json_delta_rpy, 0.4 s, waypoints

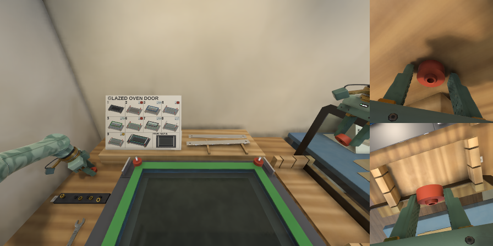R 507 -506 303, 0 0 -100, 100 -7 0, 36. L 626 480 7, 19 -23 -95, 77 63 0, 50. Base. Head 0 30. Camera 197 0 534, 87 0 -50, 0 -100 0

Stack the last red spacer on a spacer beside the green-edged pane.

{"right": {"position": {"x": 0.0, "y": 0.1, "z": 0.1}, "grip": 0.28}, "left": {"position": {"x": -1.1, "y": 0.9, "z": -0.2}, "rotation": {"roll": 0.1, "pitch": 0.0, "yaw": 0.0}, "grip": 0.37}, "base": {"forward": 0.1, "left": 0.1, "turn_left": 0.0}}
